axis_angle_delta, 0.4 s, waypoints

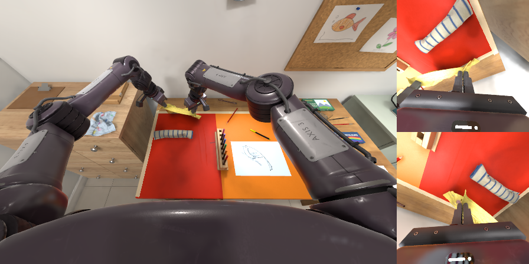R 653 28 902, 17 13 -98, -60 80 0, 2. L 680 198 924, 26 -21 -94, 64 77 0, 2. Base. Head 0 56. Camera 129 2 1468, 55 0 -83, 0 -100 0

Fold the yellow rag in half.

right position: 0.0 -0.1 4.0; rotation: -0.97 0.13 0.19 0.1; gripper: 0.0
left position: 0.0 0.0 3.9; rotation: 0.95 0.04 -0.30 0.1; gripper: 0.0
base: 0.0 0.0 0.0
head: -0.1 0.0
